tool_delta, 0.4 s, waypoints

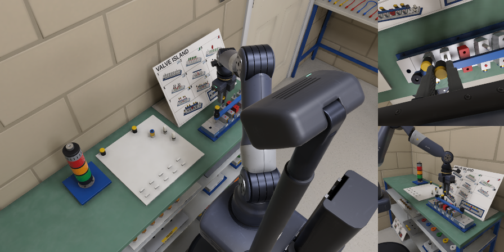R 149 974 991, 0 100 0, 69 0 72, 21. Base. Camera 1904, 0 76 65, 100 0 0

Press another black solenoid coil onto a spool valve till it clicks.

R500512511499500500480 B500500500
